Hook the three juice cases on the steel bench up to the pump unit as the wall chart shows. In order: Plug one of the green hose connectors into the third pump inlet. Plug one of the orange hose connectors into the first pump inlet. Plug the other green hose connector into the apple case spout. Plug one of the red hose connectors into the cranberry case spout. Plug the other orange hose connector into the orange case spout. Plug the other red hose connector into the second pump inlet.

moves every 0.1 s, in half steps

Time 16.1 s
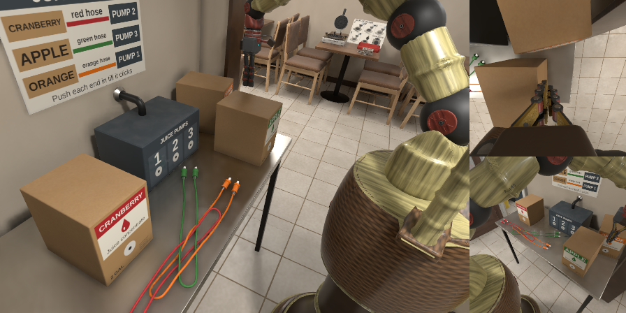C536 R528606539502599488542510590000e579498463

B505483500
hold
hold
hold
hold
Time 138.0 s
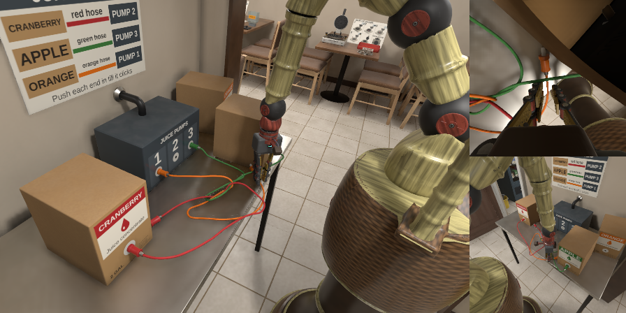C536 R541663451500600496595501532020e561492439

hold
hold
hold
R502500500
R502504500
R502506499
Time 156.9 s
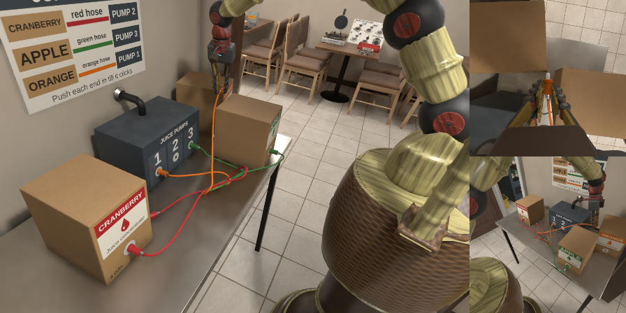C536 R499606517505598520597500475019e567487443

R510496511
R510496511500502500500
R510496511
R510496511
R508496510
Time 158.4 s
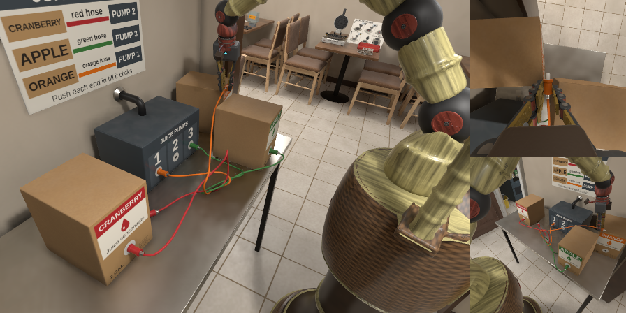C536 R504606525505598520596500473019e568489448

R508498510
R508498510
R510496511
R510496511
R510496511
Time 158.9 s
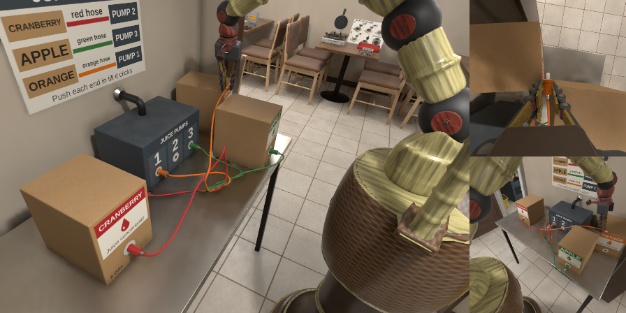C536 R505607528505598520596500473019e569489449

R510496511
R510496511
R510498511
R510498509
R508496508
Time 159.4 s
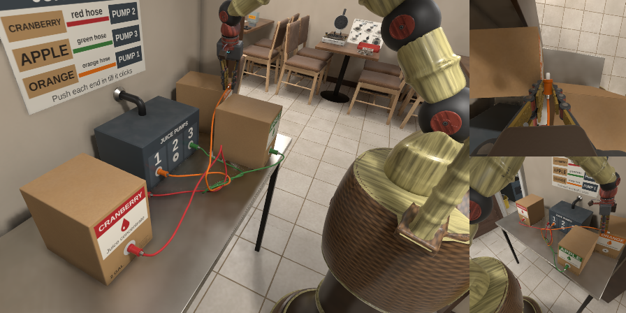C536 R507607531505598520596500473019e570490451

R508496508
R510498511
R510498511500498500500
R510498511
R510496509500498500500
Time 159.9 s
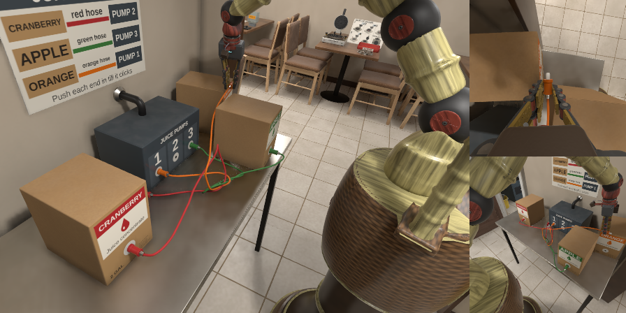C536 R508607533505598520597500474019e570491452

R510496509500498500500
R510496511
R508498510500498500500
R508498510500496500500
R508498508
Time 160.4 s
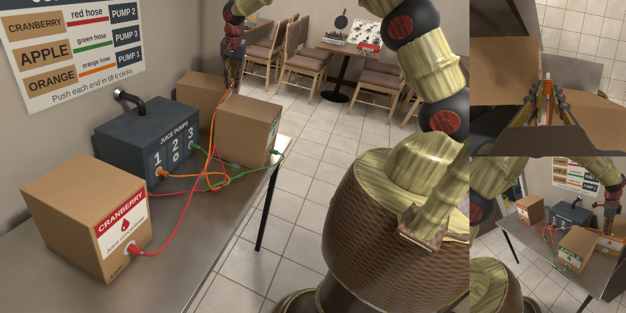C536 R510607536505598520597500476019e571491453

R510498509
R510498509500498502500
R510498511
R510498511500498500500
R510498509502498500500
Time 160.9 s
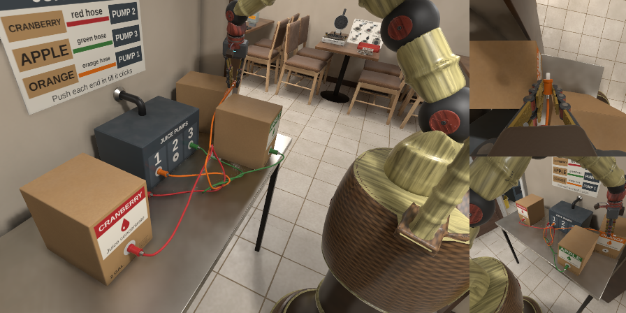C536 R512607539504598520597500478019e572492455

R508496508502496500500
R508496508
R508496508500498500500
R510498509500498500500
R508498510500498500500
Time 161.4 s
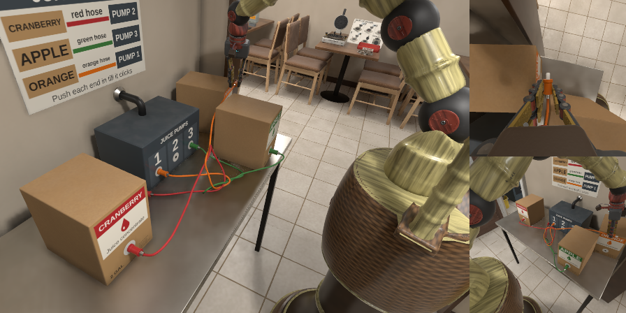C536 R513608541504598520598500480019e573492456

R508498510500498500500
R510496509500498500500
R510496509500498500500
R508496508500498500500
hold
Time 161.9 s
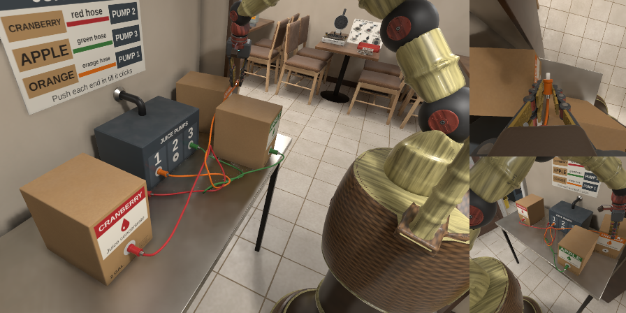C536 R515608544504598520598500482019e573493457

hold
hold
hold
R512514509500488500500
R522532520500474500500
R526552519500460502500
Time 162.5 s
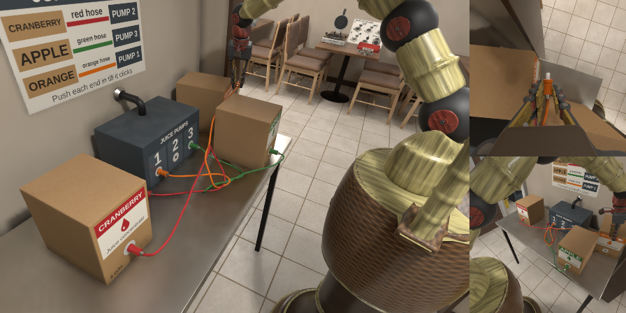C536 R517612546502598520600499491019e574495459

R523558514500452502500
R521560505500448502500
R515556499500446500500
R513546499502444500500
R511538496501444502500
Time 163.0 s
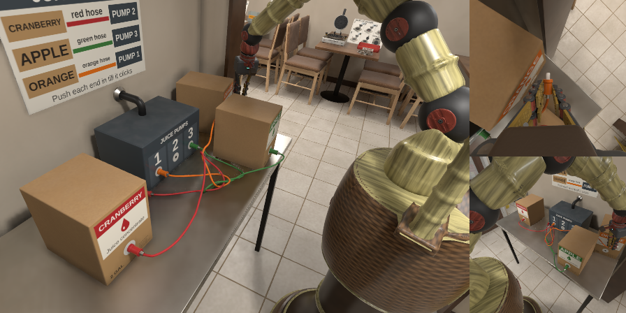C536 R521626548494598519595500532019e577499465

R510532494500444502500
R509530496500444500500
R509532498500444500500
R509534496500444502500
R507536496500446502500
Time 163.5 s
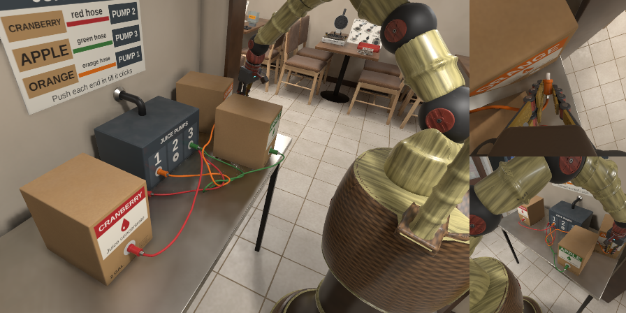C536 R523636548484598513563500578019e579503469

R505536495500446502500
R499536494501448502500
R497536495501454502500
R497536495501464502500
R497536495500472502500
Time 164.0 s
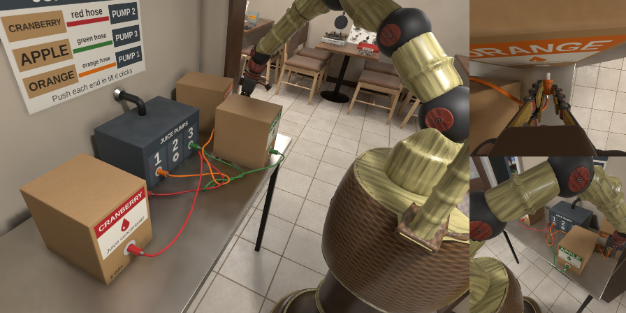C536 R522647548479598505525500597019e579512474

R499532496500484502500
R501526496
R502512499502498500500
hold
R501496496
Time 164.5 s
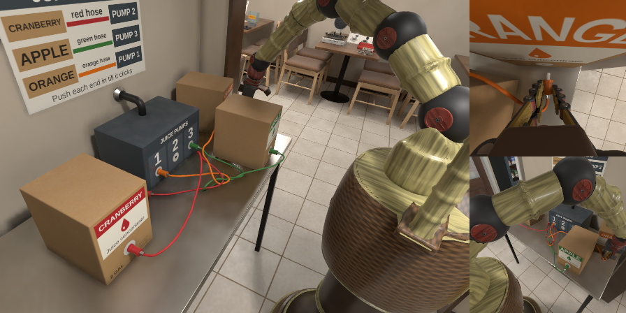C536 R522653548478598504517500598019e578516476

hold
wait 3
R501496496
hold
hold
hold
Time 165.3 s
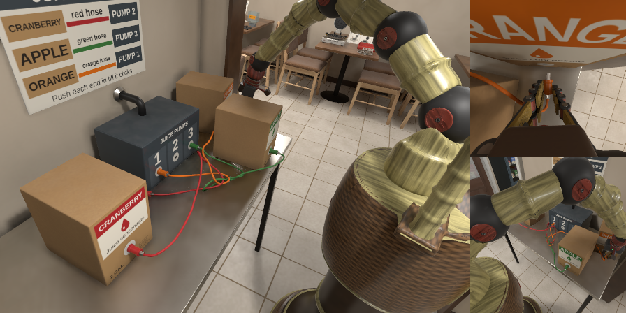C536 R522653547478598504518500598019e578516476

R499496498
R495496495500502500500
R491496494
R489494493500502500500
R489494493500502500500
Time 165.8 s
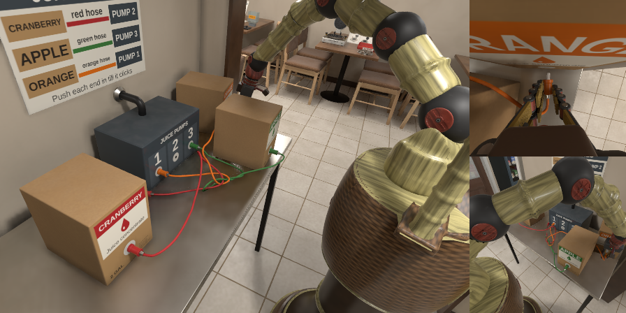C536 R520653547479598504519500598019e577516476

R489494493500504500500
R491496496
R490494498
R490496498
R490496500
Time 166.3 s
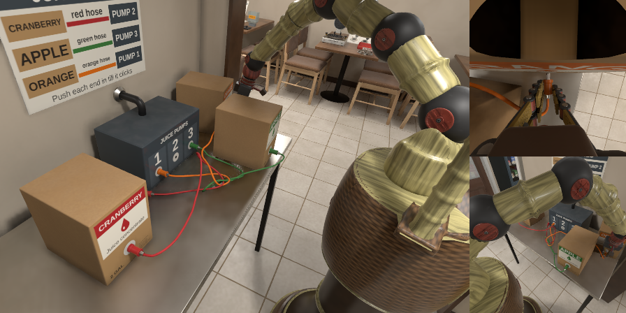C536 R517653546479598504521500598019e576517475

R492496500
R491494502
R491494502
R489494502
R489494504
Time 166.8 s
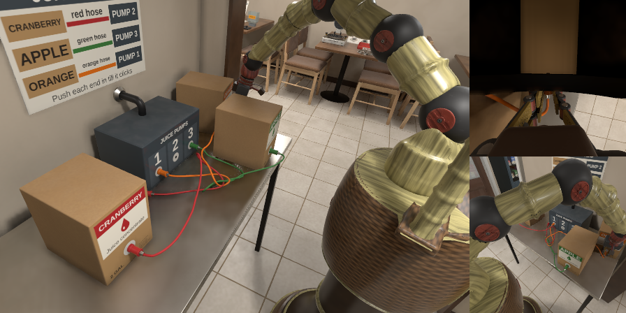C536 R515653547479598504520501598019e575518475

R489494502
hold
hold
R494494501
R489494502
R485494503
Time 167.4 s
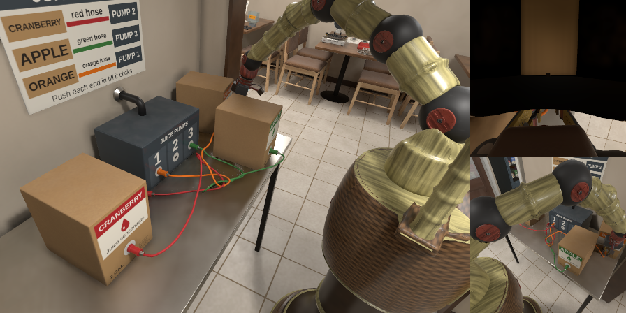C536 R515653547480598503521501598019e574519475

R483494504
R480494506
R478494505
R478492505
R483492504
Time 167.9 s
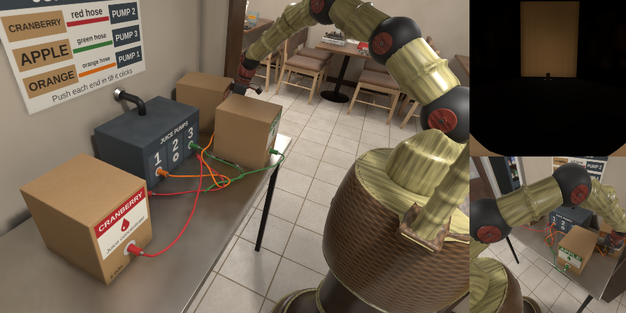C536 R513653547480598503521501598019e573521476

hold
hold
R489494502
R496494501
R500494498
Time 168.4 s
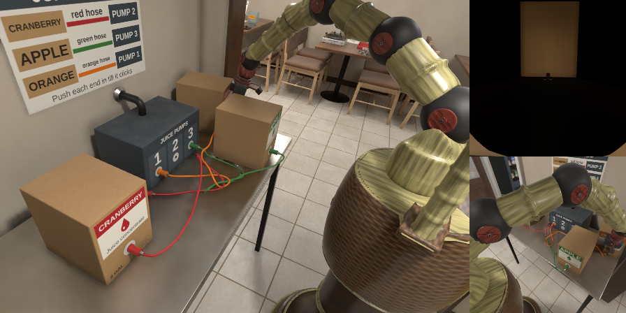C536 R513653547480598503521501598019e573521476

R505494497
hold
hold
R503494497
hold
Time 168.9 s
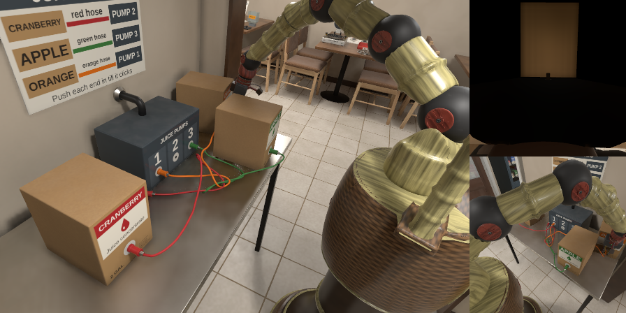C536 R513653547479598504521500598019e574519475

R505494497
hold
R507494497
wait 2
R503496497
hold
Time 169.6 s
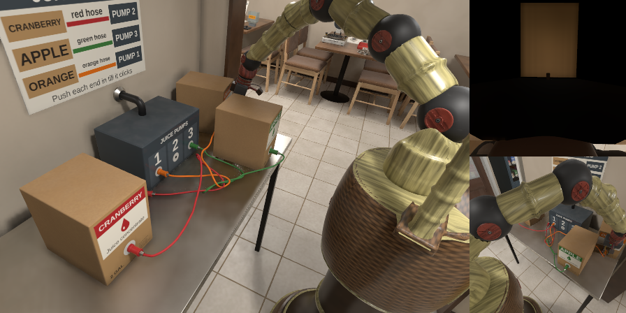C536 R513653547479598504521500598019e574519475

hold
hold
R500496498
hold
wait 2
R502496499500500500514
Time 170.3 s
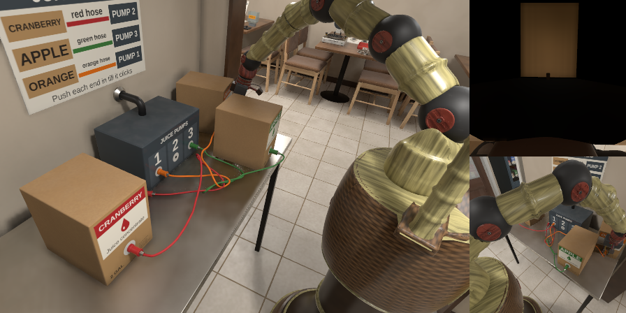C536 R513653547479598504521500598019e574519475

hold
hold
hold
hold
hold
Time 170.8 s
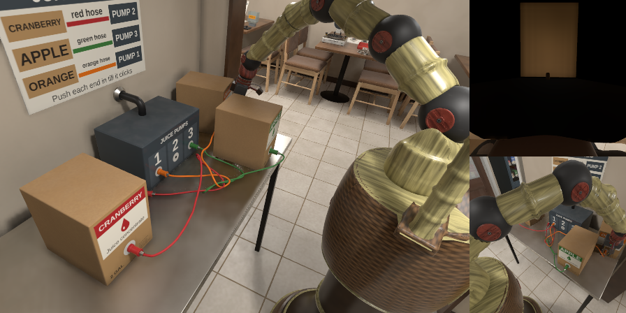C536 R514653547479598504521500598033e574519475

R503490497
R512460495
R520426494
R526394494
R529382492
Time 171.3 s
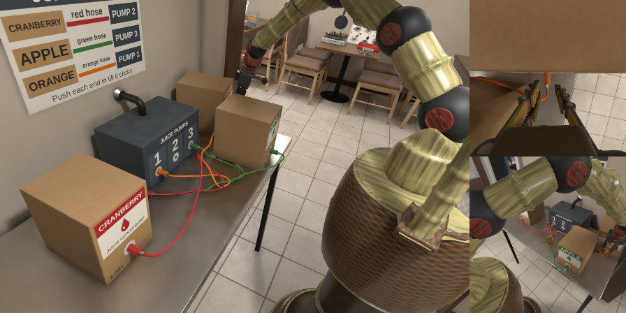C536 R518636546479598505521500598033e578509472

R527372492
R527372492
R526370488502500500500
R521380472510498502500
R509410445523498508500
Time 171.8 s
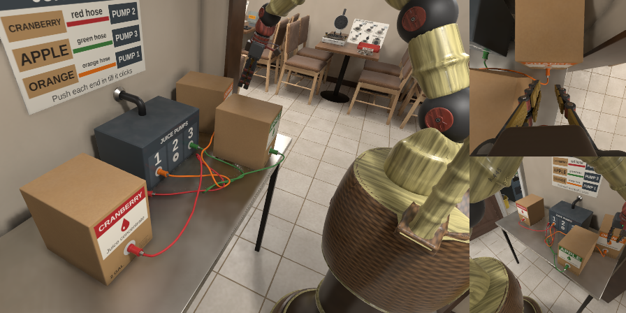C536 R524605542476597510520495598033e587487460

R499444418534496512500
R486468396538496515500
R470484384534494514500
R455496380520494513500
R446500382504496509500
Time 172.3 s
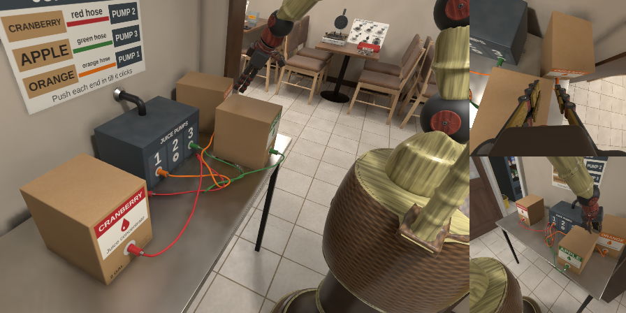C536 R517600514464587534519471594033e593469435

R441500387494498507500
R439500387490498506500
R439498385490496506500
R438496382490496506500
R437498384488498505500
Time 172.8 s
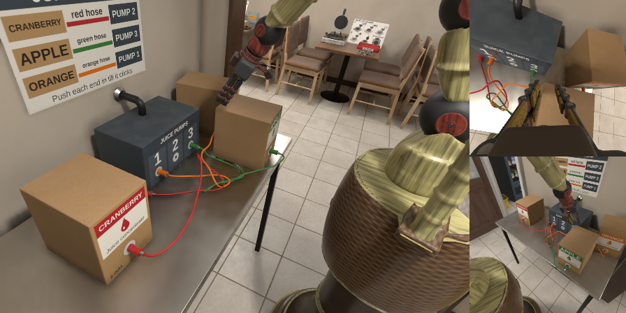C536 R502601486459587528518478596033e589465422

R437500386488498505500
R436508388488498505500
R436518388489498504500
R438530391489498502500
R437540393488498499500
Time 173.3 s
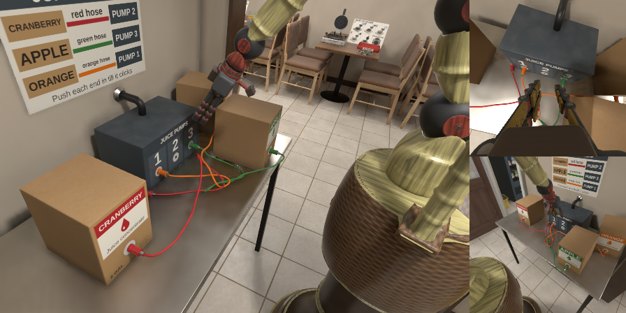C536 R483606454456588519518488598033e580467413

R437546393488498499500
R439548393488498499500
R438552399488498497500
R436558407486500497500
R435572427485500494500
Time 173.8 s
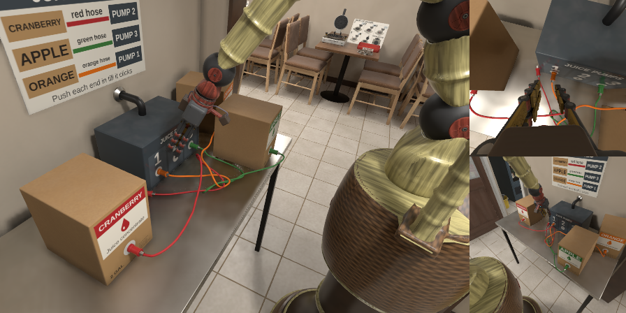C536 R466621428458590510517497599033e563477406

R435584456484498490500
R441584480484498490500
R450578494486498490500
R465566500489498493500
R476554498
